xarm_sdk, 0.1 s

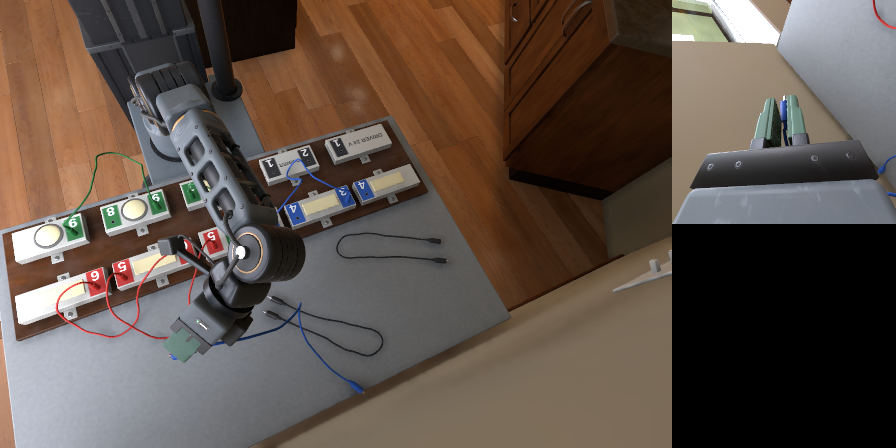R 653 -76 301, 19 -75 -63, -51 48 -72, 12. Base. Camera 774 31 867, -33 26 -91, 41 91 11
arm.set_servo_cartesian([653.3, -76.2, 300.9, -131.6, -16.9, -151.1])
arm.set_gripper_position(105)
base.move(0.0, 0.0, 0.0)

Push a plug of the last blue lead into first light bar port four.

arm.set_servo_cartesian([655.2, -77.9, 360.8, -127.8, -1.4, -154.2])
arm.set_gripper_position(4)
